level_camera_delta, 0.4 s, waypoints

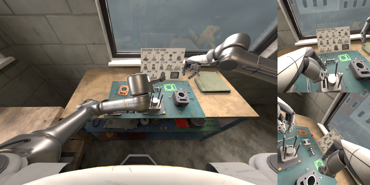R 294 368 444, 0 100 0, -57 0 82, 12, tips 15 31 134, 16 71 135, 7 47 80, -11 44 71. L 83 419 370, 47 88 8, 23 -3 -97, 0, tips 17 -38 134, 17 -61 136, 7 -48 70, -11 -46 63. Base. Head 0 50. Camera 667, 0 77 64, 100 0 0

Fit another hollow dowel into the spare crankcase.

R499500500500500500499t500500500i500500500m500500500r500500500 L504508494500498501501t500496499i501504499m500500500r500500500 B500500500
